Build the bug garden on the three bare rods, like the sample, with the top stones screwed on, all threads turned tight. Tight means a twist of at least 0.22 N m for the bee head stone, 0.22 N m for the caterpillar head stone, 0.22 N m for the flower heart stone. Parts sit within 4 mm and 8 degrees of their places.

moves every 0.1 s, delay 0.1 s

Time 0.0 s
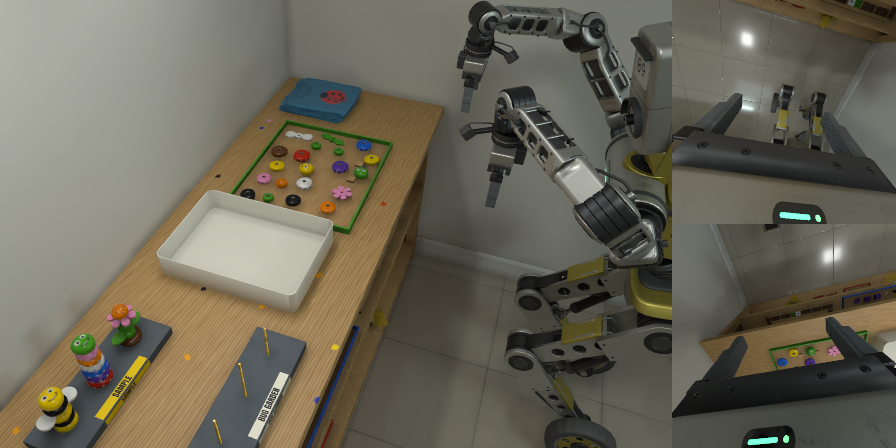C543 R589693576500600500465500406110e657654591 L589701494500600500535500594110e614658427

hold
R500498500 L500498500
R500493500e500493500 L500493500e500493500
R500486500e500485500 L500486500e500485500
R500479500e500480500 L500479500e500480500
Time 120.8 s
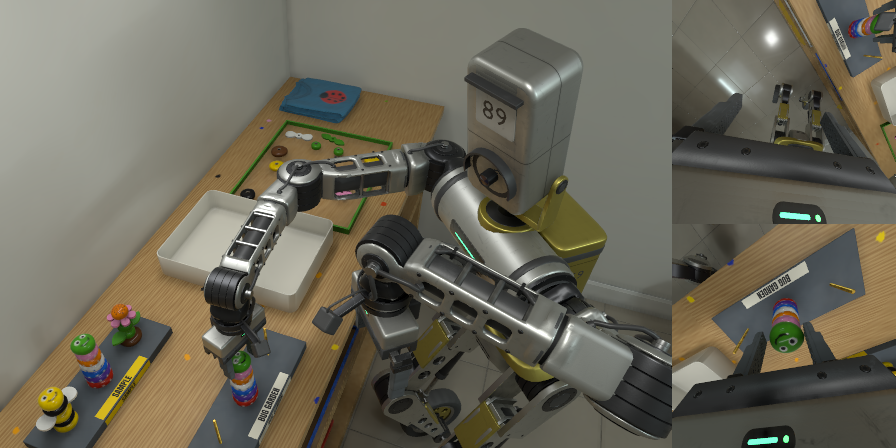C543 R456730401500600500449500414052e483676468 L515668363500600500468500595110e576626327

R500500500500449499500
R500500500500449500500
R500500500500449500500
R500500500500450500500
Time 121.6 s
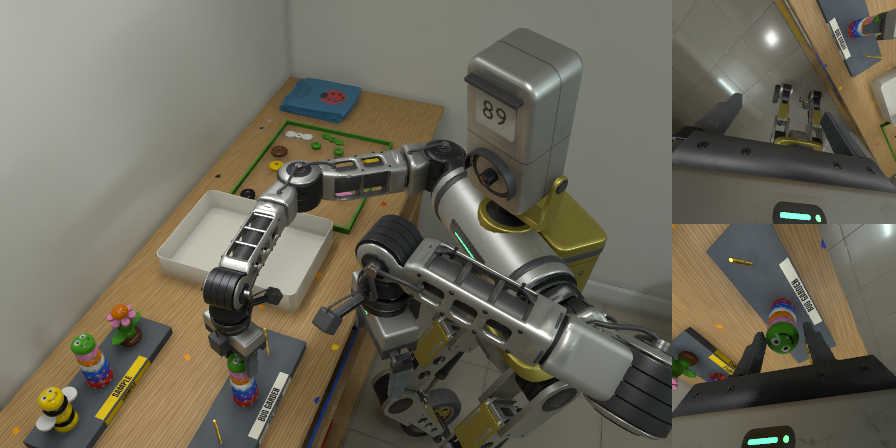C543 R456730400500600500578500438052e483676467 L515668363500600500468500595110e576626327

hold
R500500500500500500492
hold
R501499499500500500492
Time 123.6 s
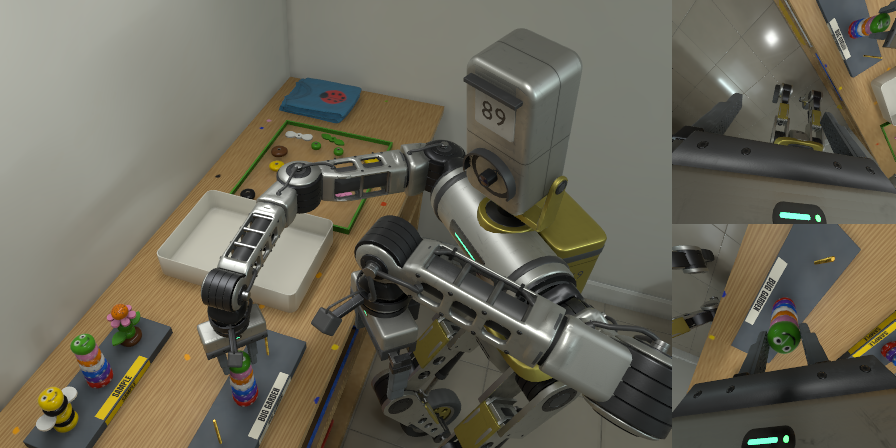C543 R455730400500600500406500465042e483676467 L515668363500600500468500595110e576626327

R503499502500553500500
R503499502500553500500
R504499502501553500500
R504499502501553499500
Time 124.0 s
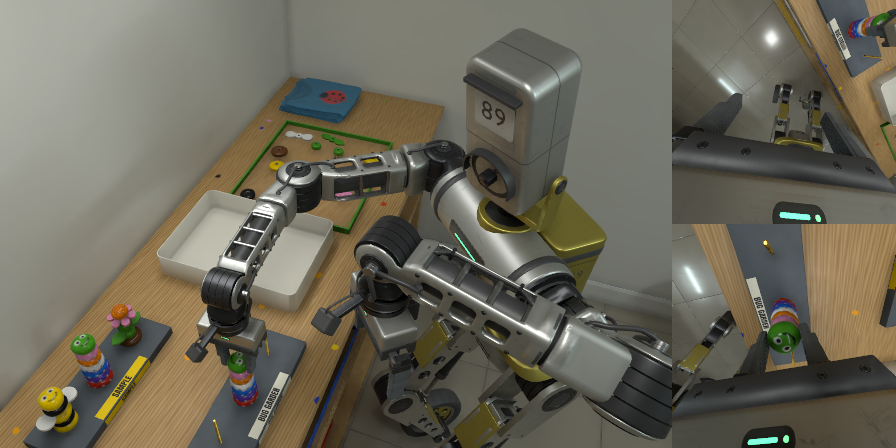C543 R455730400500600499409500542042e483676467 L515668363500600500468500595110e576626327

R504499502501553499500
R505499501501553499500
R505499501501553499500
R505499501500553499500
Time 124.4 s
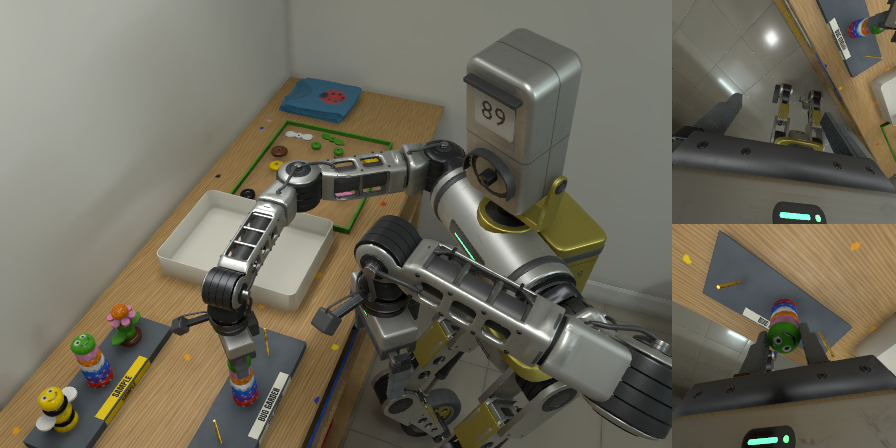C543 R455730400499600500466500594042e483676467 L515668363500600500468500595110e576626327

R505499500500553499500e500496499
R505499500500553498500
R505499499500553498500
R505499499499553499500
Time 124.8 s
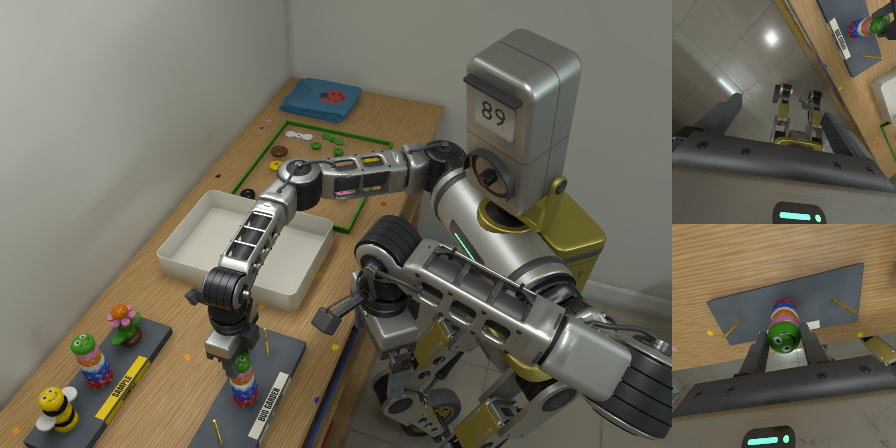C543 R455730401499600500544500590042e483675467 L515668363500600500468500595110e576626327

R505499499499553499500
R504499499499552499500
R504499499500546499500
R504499498500538499500
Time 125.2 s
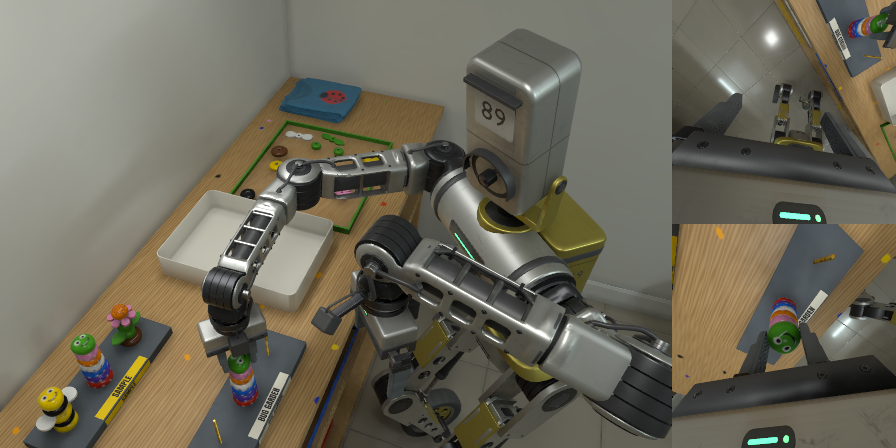C543 R455730401500600500595500532042e483675468 L515668363500600500468500595110e576626327

R503499498500522500500
R503499498499508500500
hold
hold
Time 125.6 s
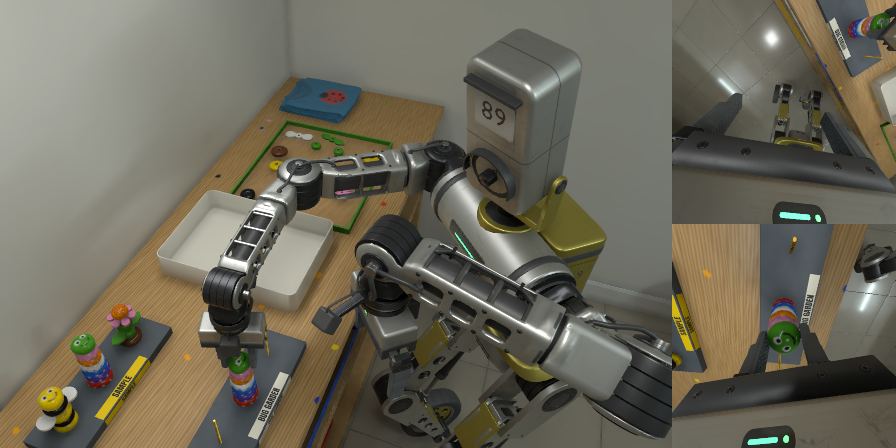C543 R455730401500600500600500497042e483675468 L515668363500600500468500595110e576626327

R503499498500500499510
hold
R501499500
hold
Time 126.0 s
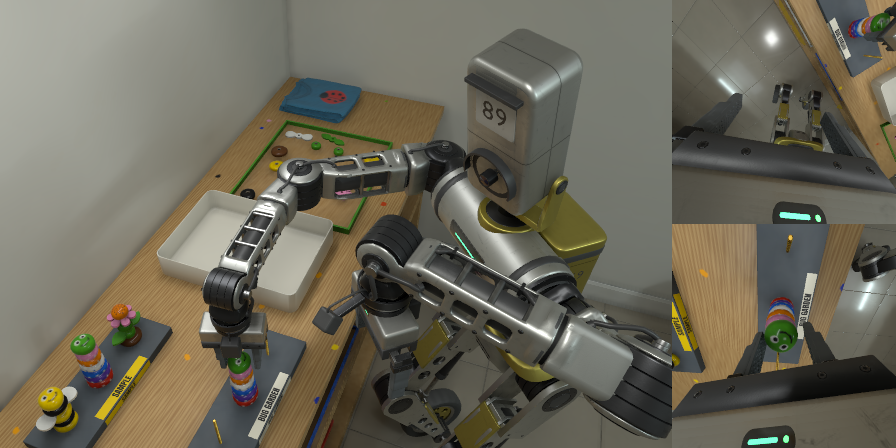C543 R456730400500600500600500497052e483675467 L515668363500600500468500595110e576626327

R499500501500499501500
R499500500500492501500
R500501500500484500500
R500501500500475500500
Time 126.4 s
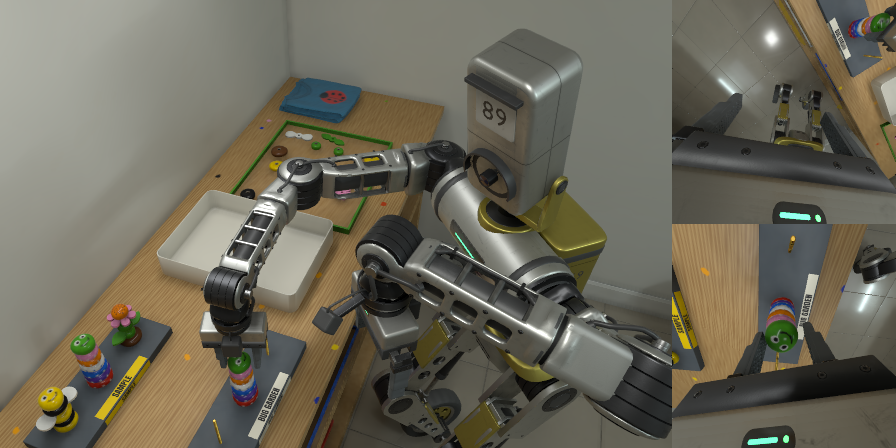C543 R456730401500600500600500502052e483675467 L515668363500600500468500595110e576626327

R500501500500467500500
R500500500500459500500
R500500500500452500500
R500500500500449500500
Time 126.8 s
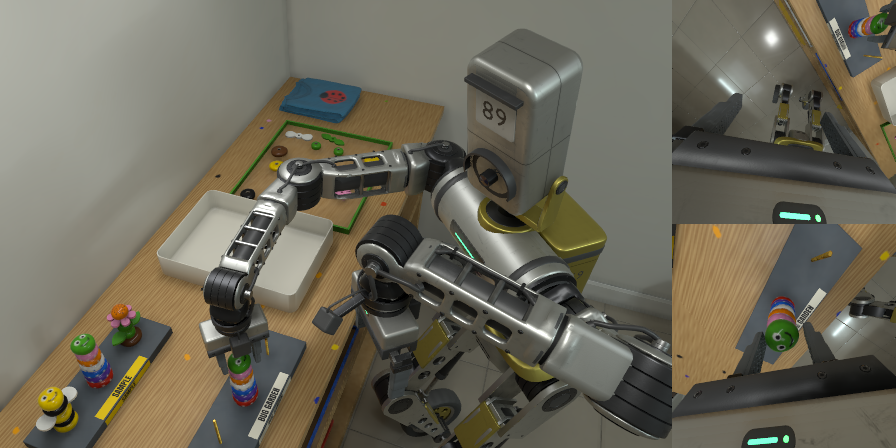C543 R456730400500600500588500548052e483675468 L515668363500600500468500595110e576626327

R500500500500449500500
R500500500500449500500
R500500500500449500500
R500500500500449500500
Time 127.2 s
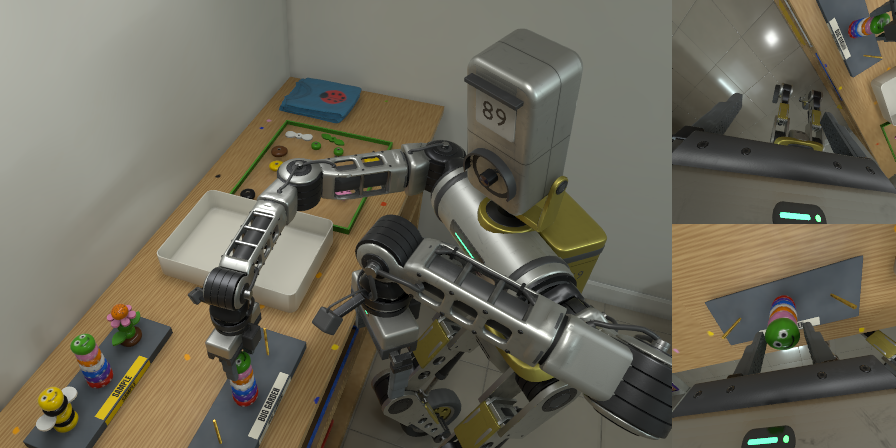C543 R456730400500600500529500596052e483676468 L515668363500600500468500595110e576626327

R500500500500449500500
R500500500500449500500
R500500500500449500500
R500500500500449500500
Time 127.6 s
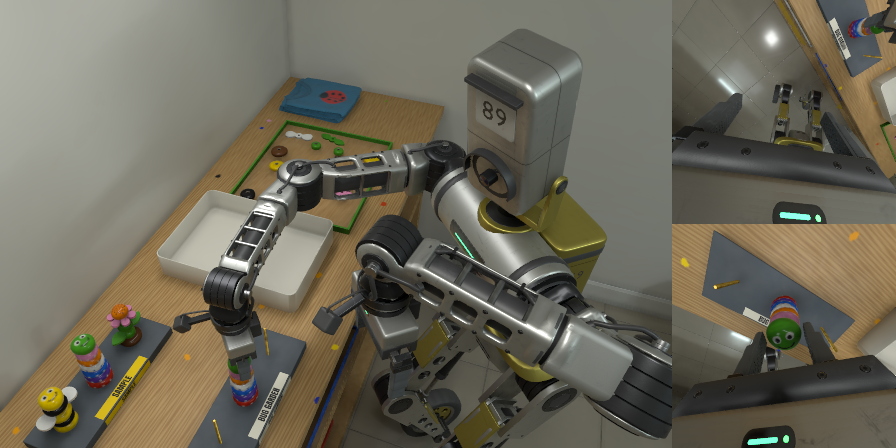C543 R456730401500600500454500589052e483676468 L515668363500600500468500595110e576626327

R500500500500448500500
R500500500500448500500
R500500500500449500500
R500500500500449500500
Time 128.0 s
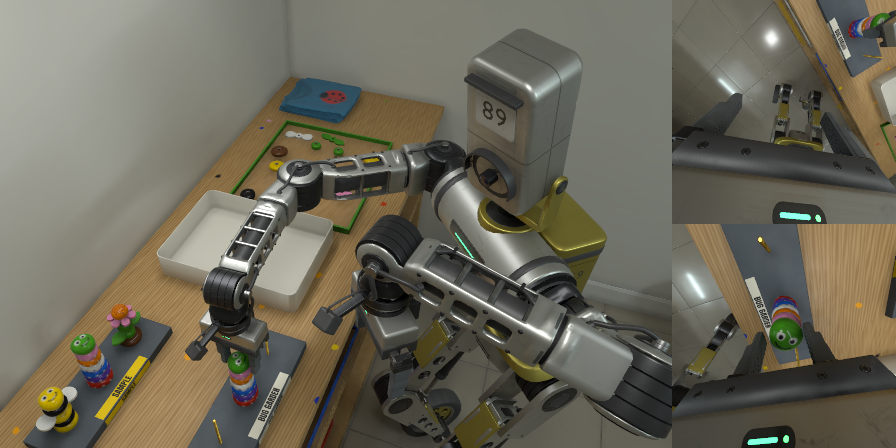C543 R456730401500600500405500531052e483676467 L515668363500600500468500595110e576626327

R500500500500449500500
R500500500500449500500
R500500500500449500500
R500500500500449500500
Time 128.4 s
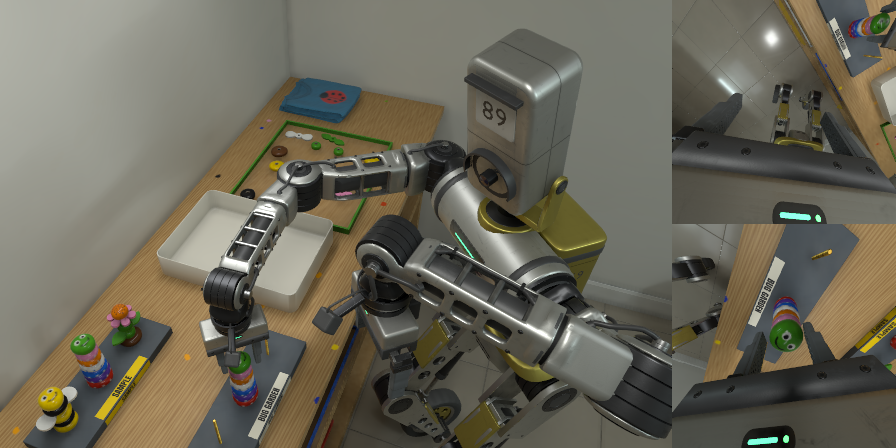C543 R456730401500600500410500456052e483676467 L515668363500600500468500595110e576626327

R500500500500449500500
R500500500500449500500
R500500500500449500500
R500500500500449500500
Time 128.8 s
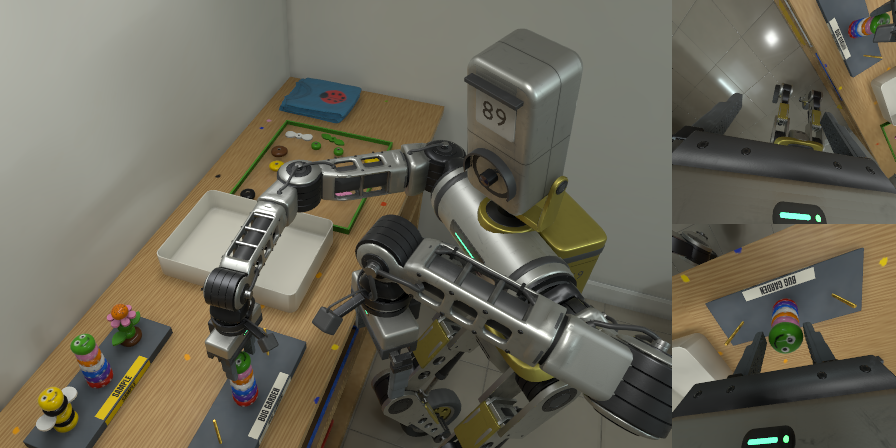C543 R456730401500600500467500406052e483676467 L515668363500600500468500595110e576626327

R500499500500449500500
R500499500500449500500
R500500500500450500500
R500500500500455500500
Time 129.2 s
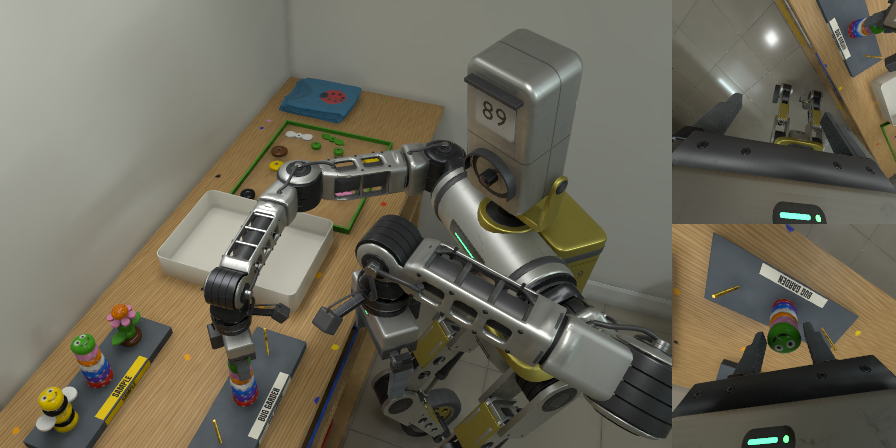C543 R456730401500600500542500409052e483676468 L515668363500600500468500595110e576626327

R500500500500463500500
R500500500500479500500
R500500500500493500500
hold
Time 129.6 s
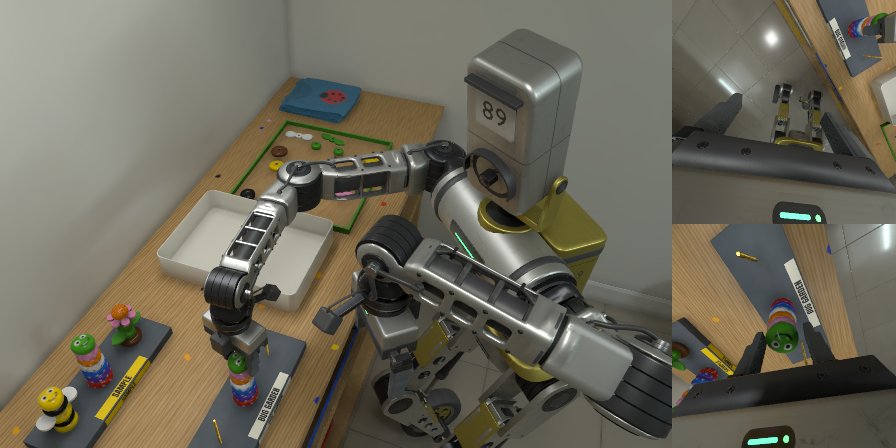C543 R456730401500600500582500443052e483677468 L515668363500600500468500595110e576626327

R500500500500500500492
hold
hold
R501500499500500499492
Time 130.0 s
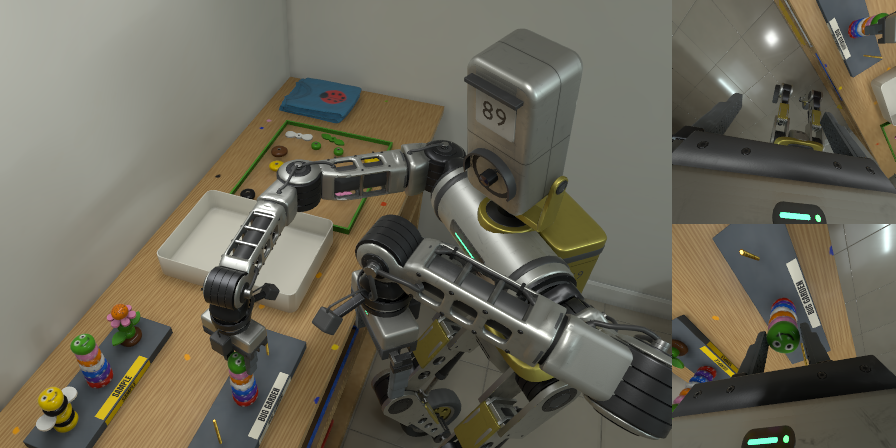C543 R455730401500600500583500444045e483677468 L515668363500600500468500595110e576626327

hold
R502500498500500500500
R502500498500503500500
R502500498500515500492
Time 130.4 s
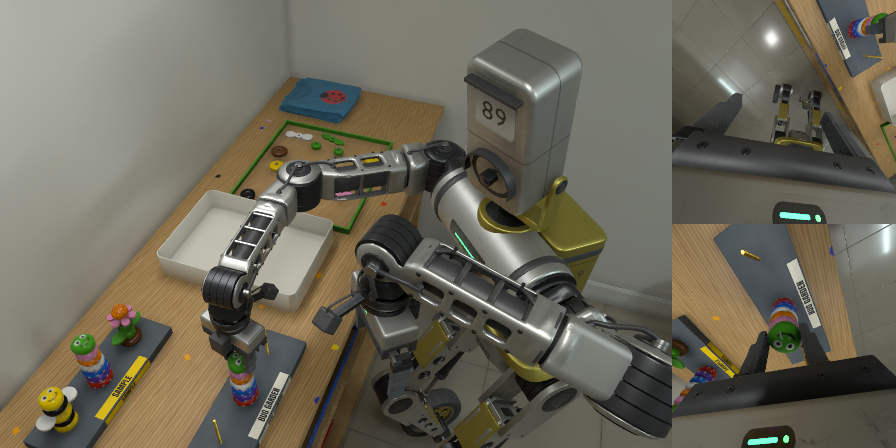C543 R455730401500600500583500444042e483677468 L515668363500600500468500595110e576626327

R502500498500530500500
R502500498500542500500
R502500498500550500500
R502500499500553500500
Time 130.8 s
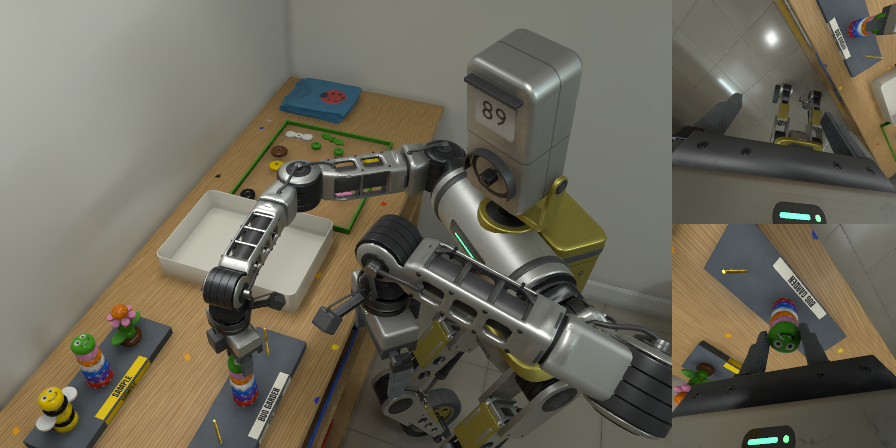C543 R455730401500600500554500416042e483677468 L515668363500600500468500595110e576626327

R501500499500553500500
R501500499500553500500
R501500500500553500500
R501500500500552500500
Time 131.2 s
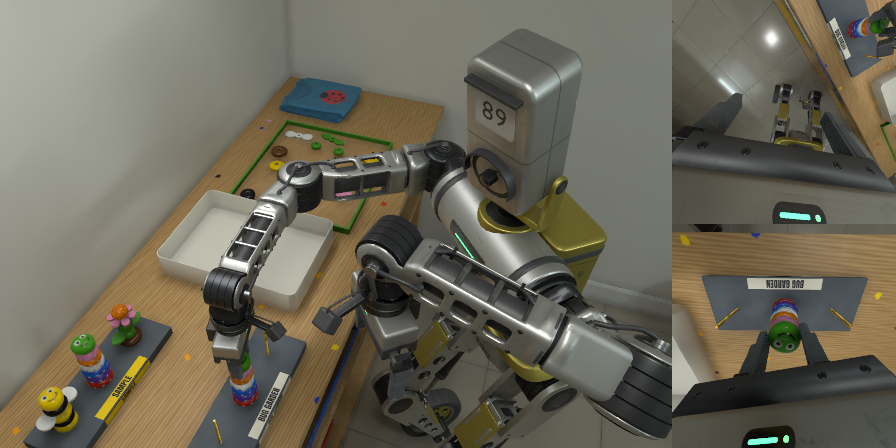C543 R456730400500600500478500403042e483677467 L515668363500600500468500595110e576626327

R501500500500552500500
R501500501500553500500
R501500501500553500500
R502500502500553500500
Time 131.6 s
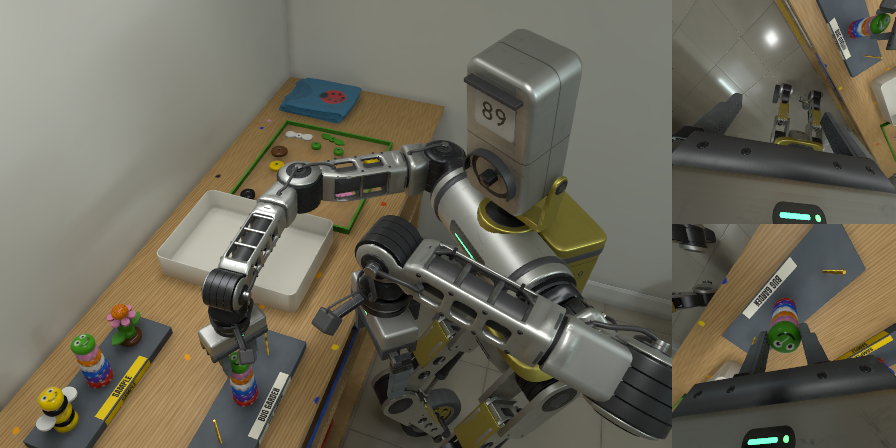C543 R455730400500600500415500447042e483677467 L515668363500600500468500595110e576626327

R502500502500552500500
R502500502500552500500
R503500502501553500500
R503500502501553500500
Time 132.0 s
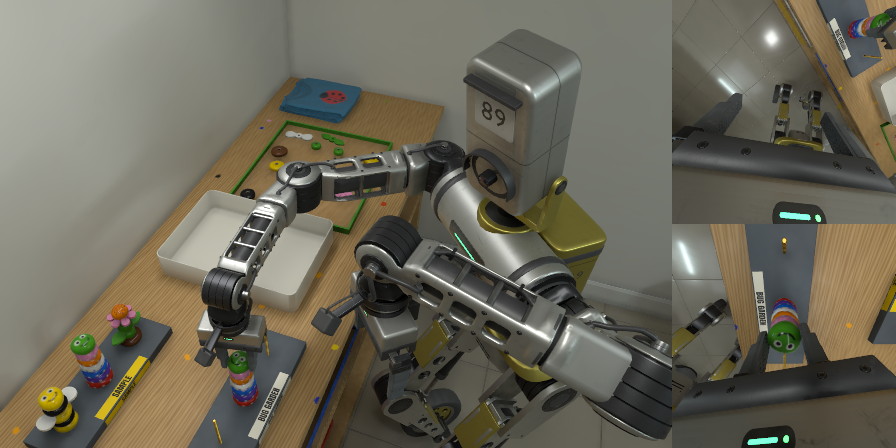C543 R455730400500600499403500524042e483677467 L515668363500600500468500595110e576626327

R504500502501552499500
R504500502501552499500
R505500502501552499500e500495499
R505500502500552499500e499497500
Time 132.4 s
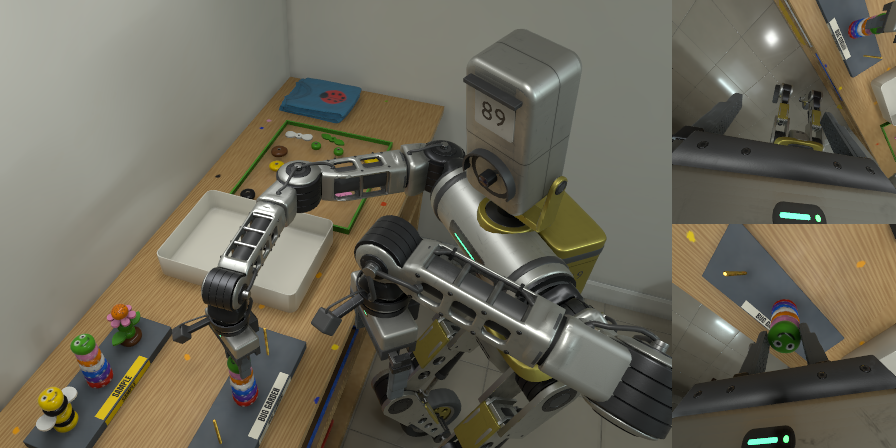C543 R455730400499600499449500586042e483677467 L515668363500600500468500595110e576626327

R505500501500552498500e500498500
R505499501500552498500
R506499500500552498500
R506499500500552499500
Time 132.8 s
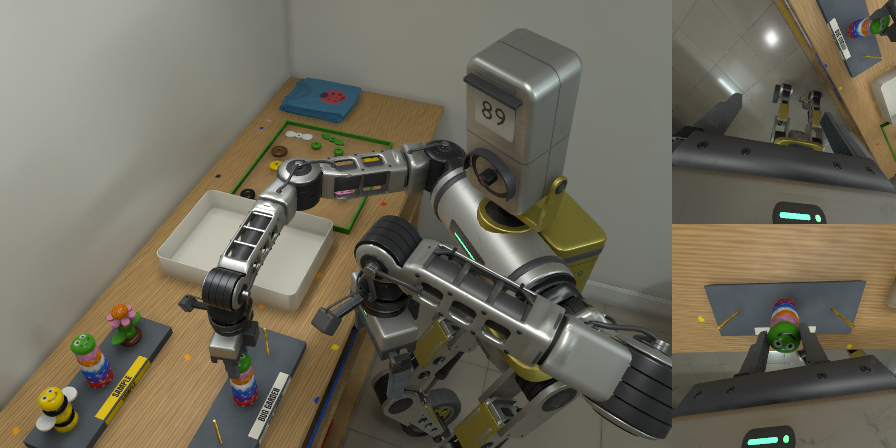C543 R454730401499600500525500597042e483675467 L515668363500600500468500595110e576626327

R505499500499552499500
R505499499499552499500
R504500499499551499500
R505499499499546499500
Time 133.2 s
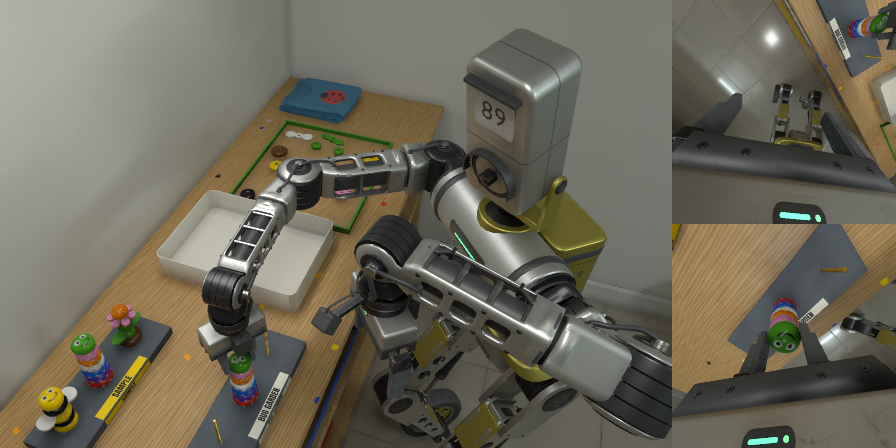C543 R455730401499600500587500550042e483675467 L515668363500600500468500595110e576626327

R504499498499537499500
R504499498500521499500
R504499498500507500500
hold
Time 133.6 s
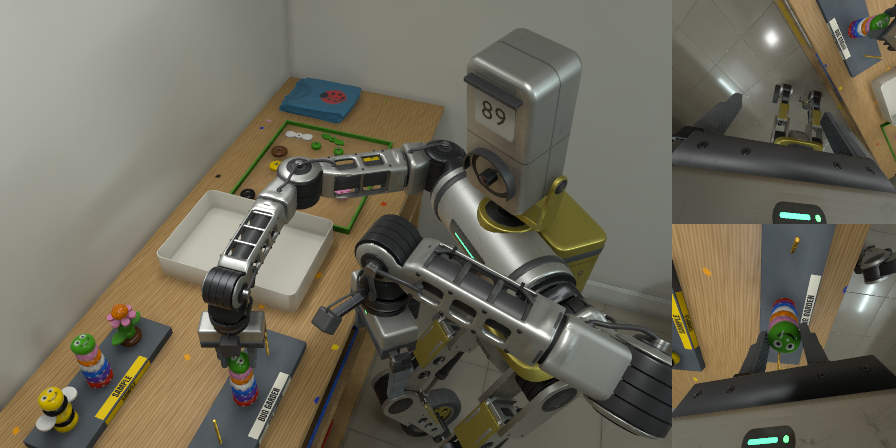C543 R455730401500600500600500498042e483675468 L515668363500600500468500595110e576626327

hold
R503499498500499499510
hold
hold
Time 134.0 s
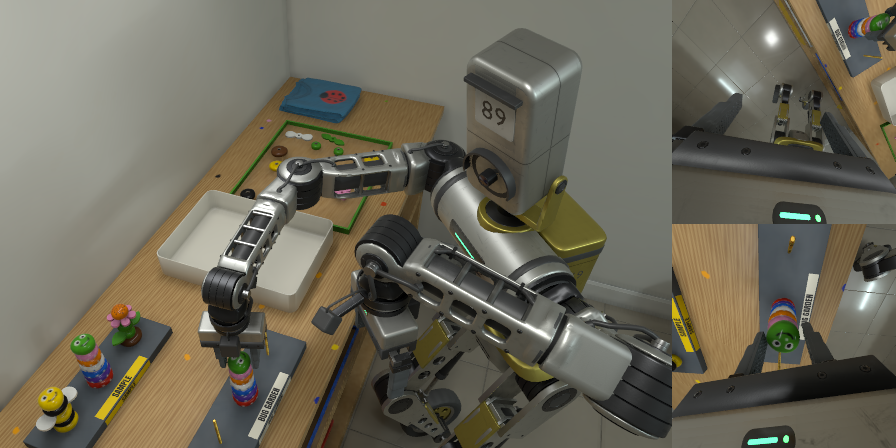C543 R456730400500600500600500497052e483675467 L515668363500600500468500595110e576626327

hold
R500500500500499500500
R500501500500492500500
R500501500500484500500
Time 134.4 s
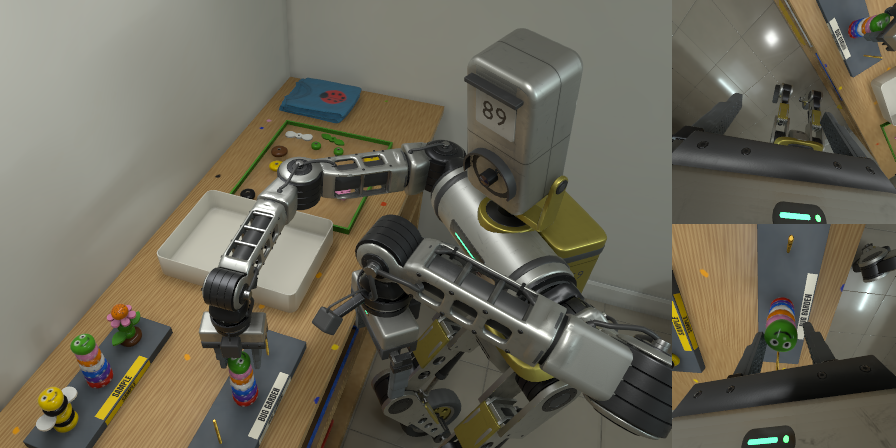C543 R456730400500600500600500499052e483675467 L515668363500600500468500595110e576626327

R500501500500475500500
R500500500500467500500
R500500500500458500500
R500500500500452500500
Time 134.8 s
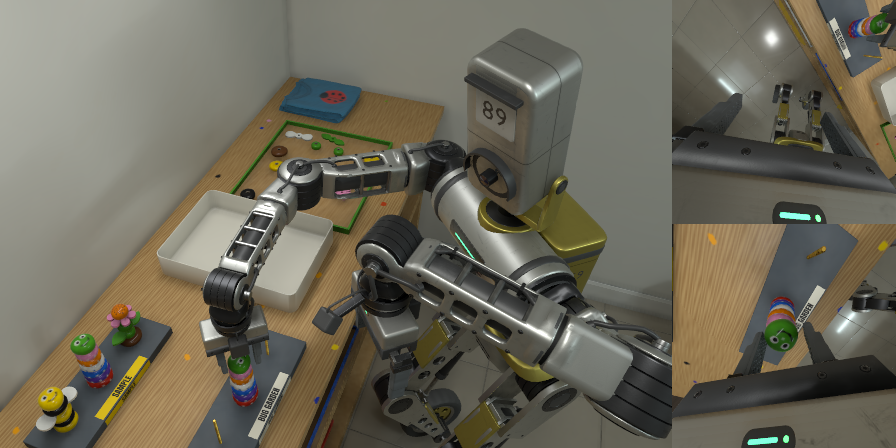C543 R456730400500600500591500540052e483675467 L515668363500600500468500595110e576626327

R500500500500450500500
R500500500500449500500
R500500500499448500500
R500500500499449500500
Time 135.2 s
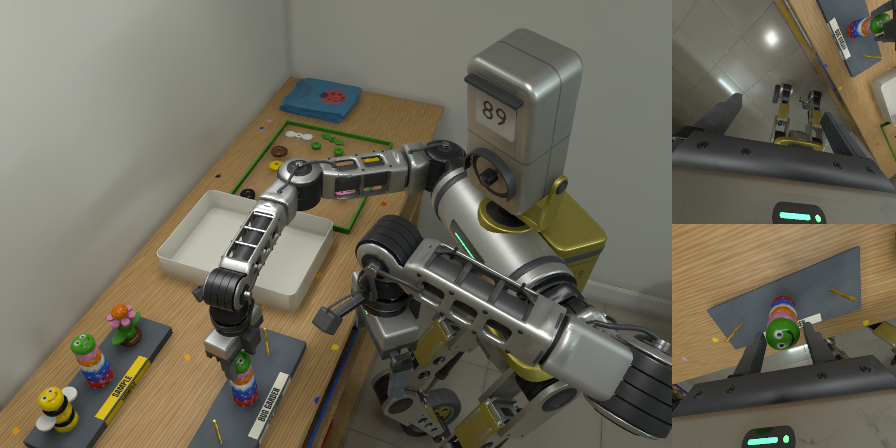C543 R456730400500600500538500592052e483675467 L515668363500600500468500595110e576626327

R500500501500449500500
R500500500500449500500
R500500500500449500500
R500500500500449500500
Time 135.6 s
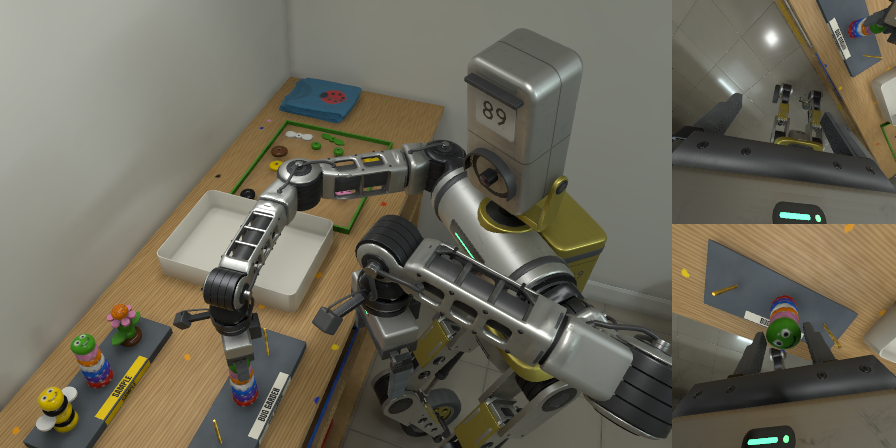C543 R456730400500600500463500593052e483676468 L515668363500600500468500595110e576626327

R500500500500449500500
R500500500500449500500
R500500500500448500500
R500500500500448500500
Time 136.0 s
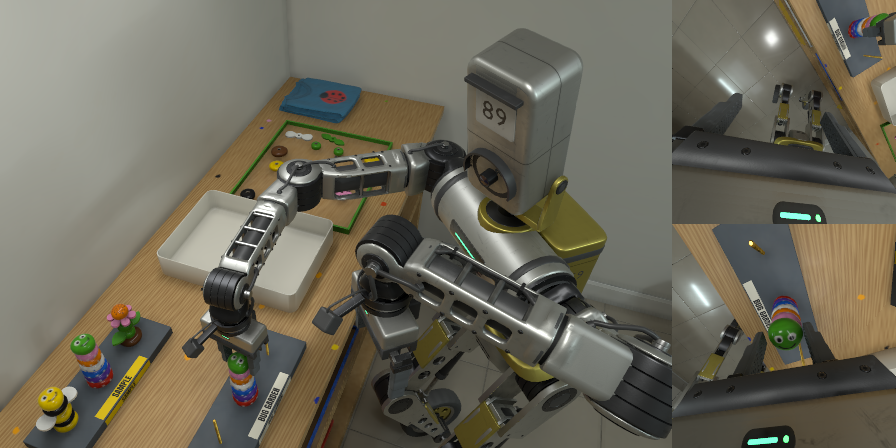C543 R456730401500600500408500540052e483676467 L515668363500600500468500595110e576626327

R500500500500449500500
R500500500500449500500
R500500500500449500500
R500500500500449500500
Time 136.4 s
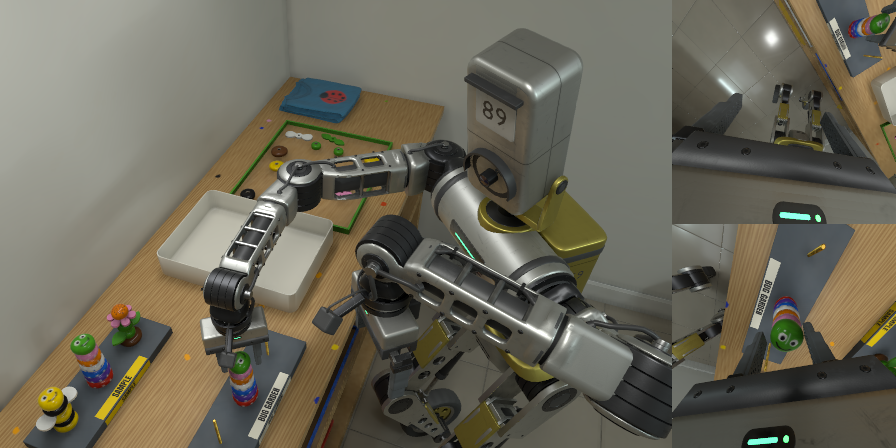C543 R456730401500600500407500464052e483676467 L515668363500600500468500595110e576626327

R500500500500449500500
R500500500500449500500
R500500500500449500500
R499500500500449500500
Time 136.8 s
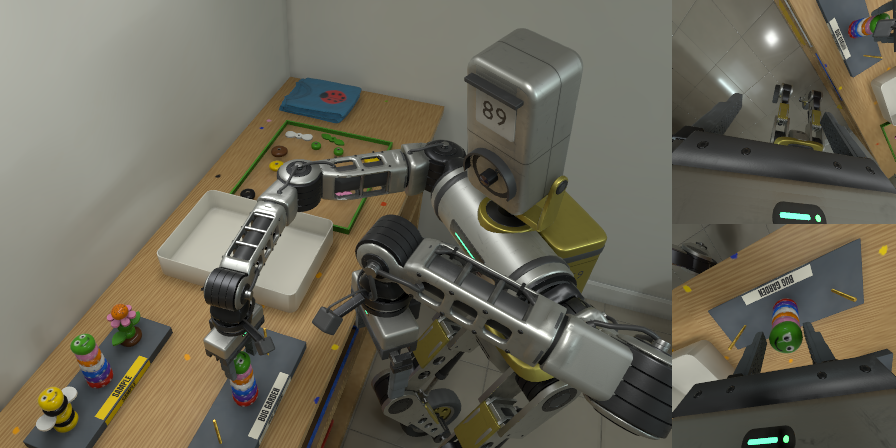C543 R456730401500600500458500409052e483676468 L515668363500600500468500595110e576626327

R499500500500449500500
R500500500500448500500
R501500500500448500500
R500500500500450500500
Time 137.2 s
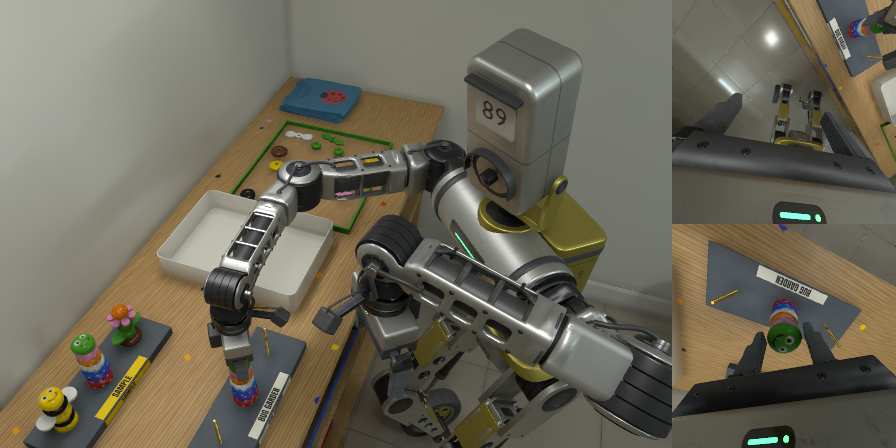C543 R456730401500600500534500406052e483676468 L515668363500600500468500595110e576626327

R500500500500456500500
R500500500500464500500
R500500500500479500500
R500500500500493500500
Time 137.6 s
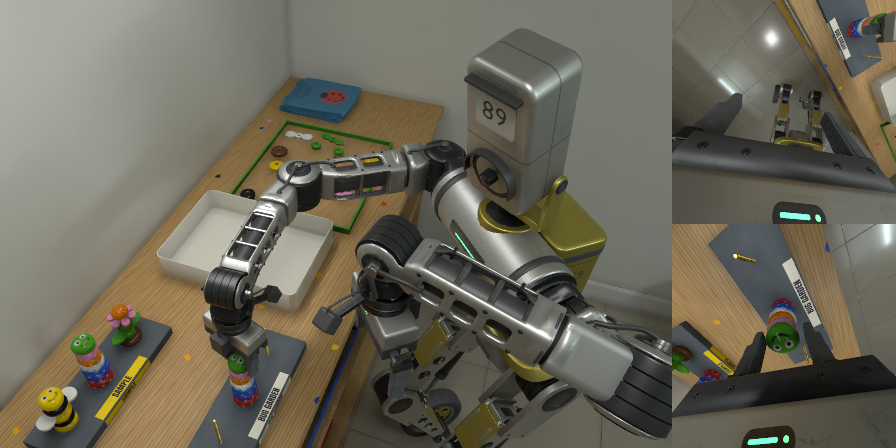C543 R456730401500600500581500442052e483677468 L515668363500600500468500595110e576626327

hold
R500500500500500500478
hold
hold
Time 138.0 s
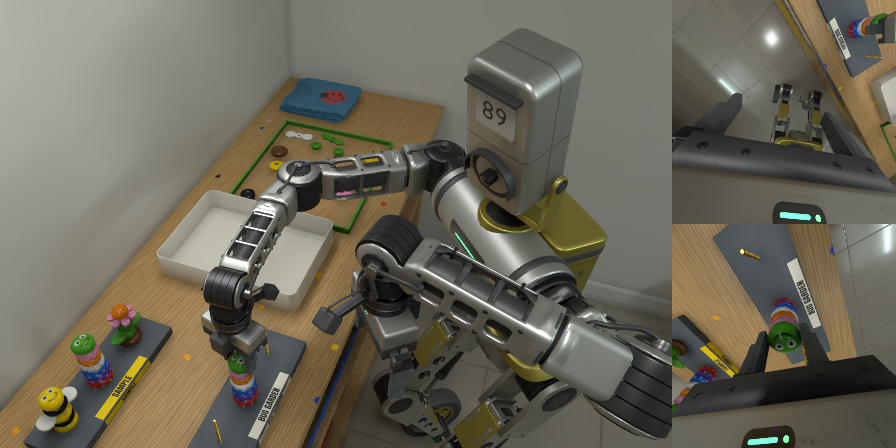C543 R455730401500600500583500444043e483677468 L515668363500600500468500595110e576626327

hold
R502500498500502499500
R502500498500515499500
R502500498500531500500
R502500498500543500500
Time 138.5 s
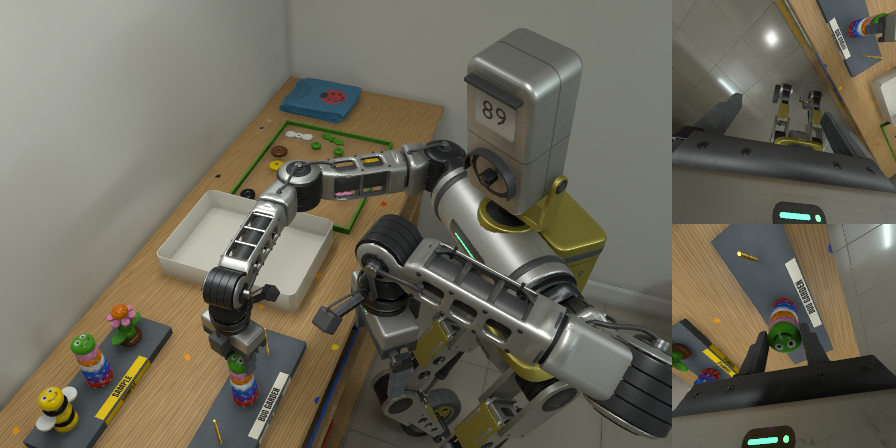C543 R455730401500600500577500436043e483677468 L515668363500600500468500595110e576626327

R502500498500550500500
R502500499500553500500
R501500499500553500500
R501500499500553500500
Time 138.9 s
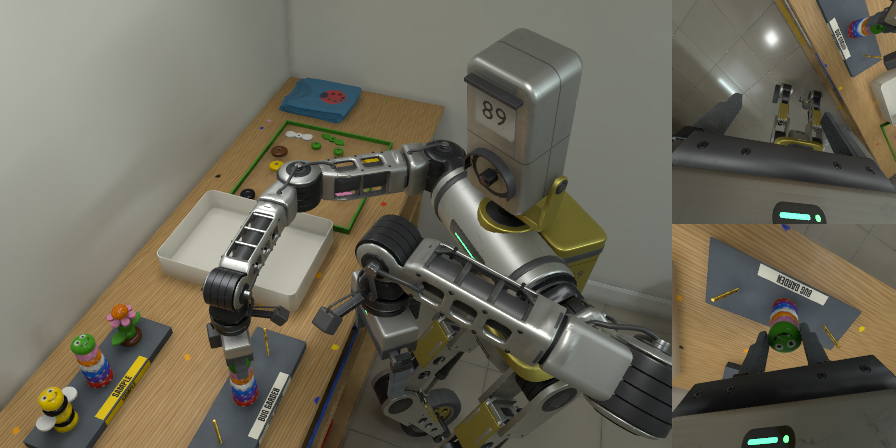C543 R456730401500600500518500402043e483677468 L515668363500600500468500595110e576626327

R501500500500554500500
R501500500500554500500
R501500500500553500500
R501500501500553500500
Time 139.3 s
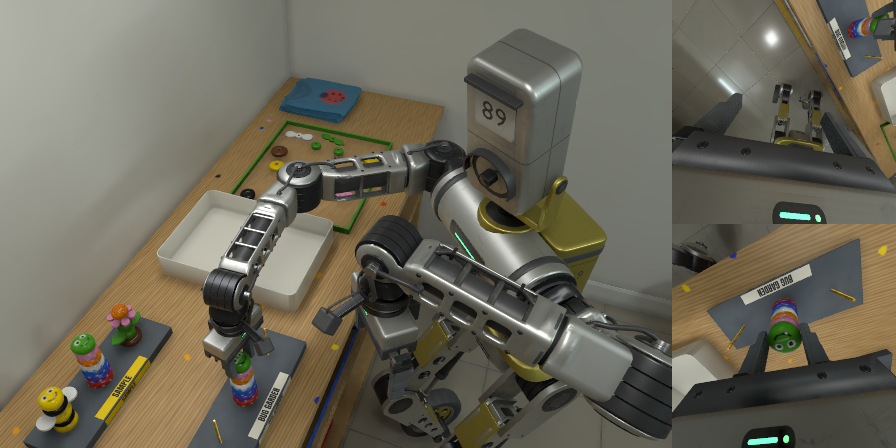C543 R455730400500600500441500419043e483676467 L515668363500600500468500595110e576626327

R501499501500553500500
R502499502500553500500
R502499502500553500500
R503499502500554500500
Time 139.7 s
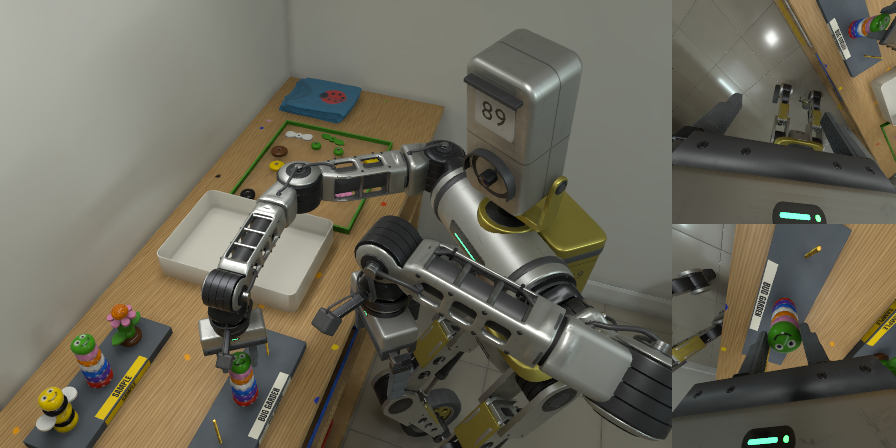C543 R455730400500600500401500485043e483677467 L515668363500600500468500595110e576626327

R503499502500554500500
R503499502501553499500
R504499502501553499500
R504499502501553499500
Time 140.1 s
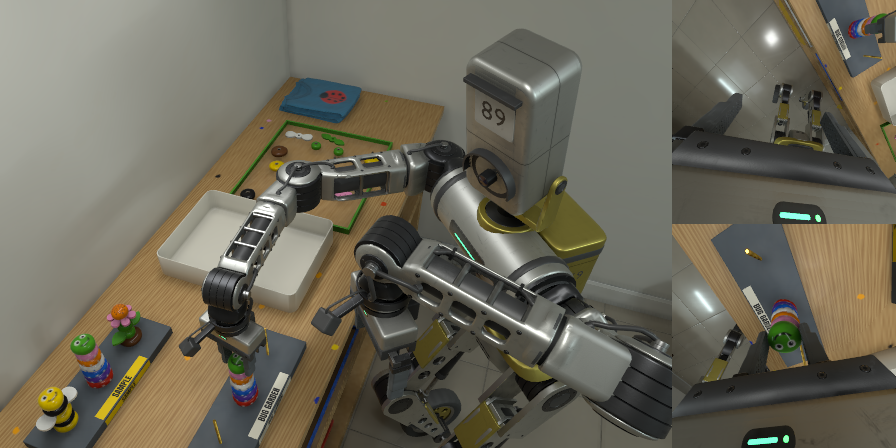C543 R455730400499600499421500561043e483677467 L515668363500600500468500595110e576626327

R505499502501553498500
R505499502500553498500
R505499501500551498500
R505499501500542498500
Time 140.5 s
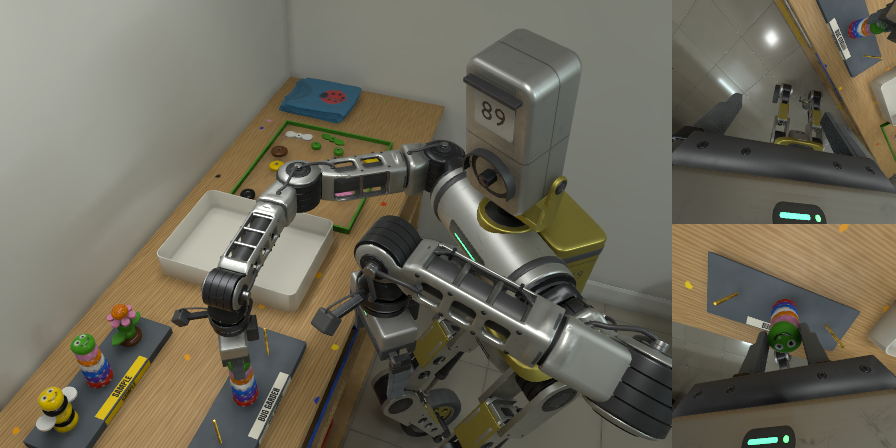C543 R454731400499600500489500599043e483676467 L515668363500600500468500595110e576626327

R505499500500531499500
R505499500500517499500
hold
hold
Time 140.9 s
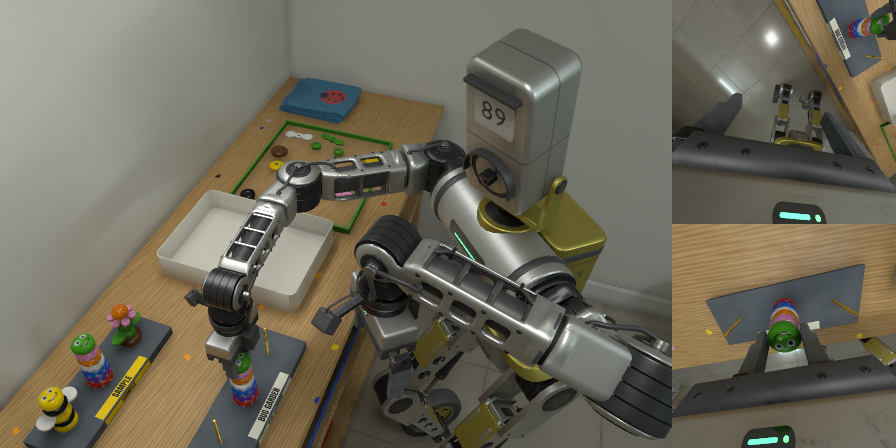C543 R455731401499600500534500594043e483676467 L515668363500600500468500595110e576626327

R505499500500501499510
hold
hold
R499500500
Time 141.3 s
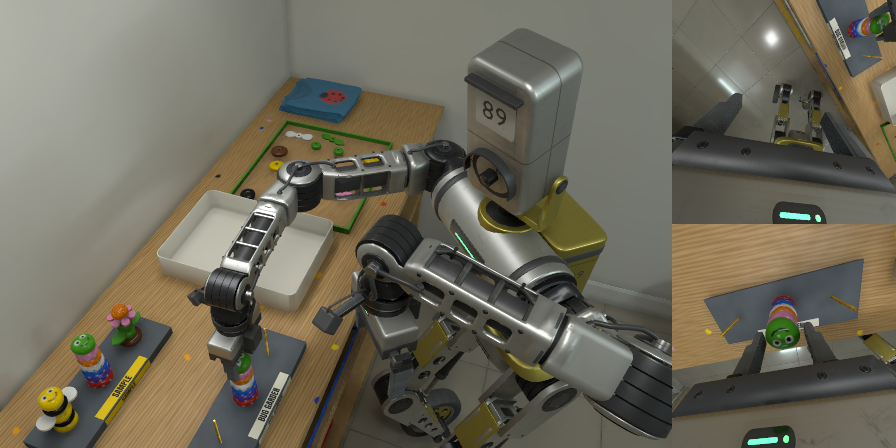C543 R456730400499600500535500594053e483676467 L515668363500600500468500595110e576626327

hold
hold
R500493500
R500485502500500500508
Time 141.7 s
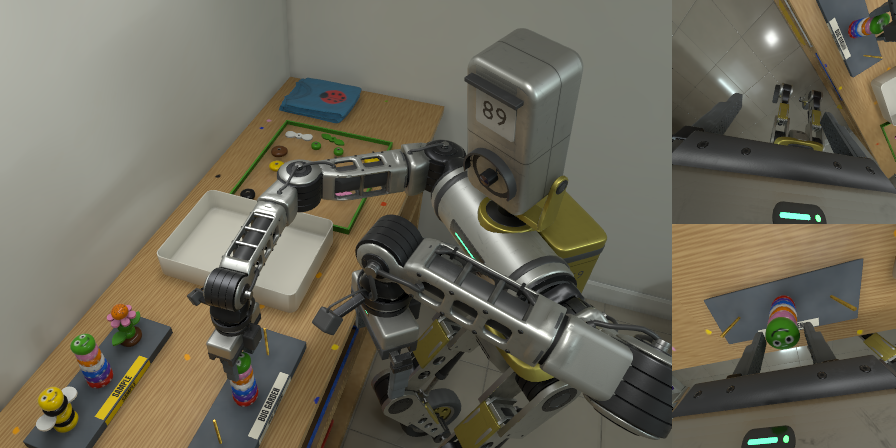C543 R456730401500600500535500594053e483676467 L515668363500600500468500595110e576626327

R500477513500501501500
R499476526500502501500e496485527
R498484540501502502500e496487540
R498496550502503503500
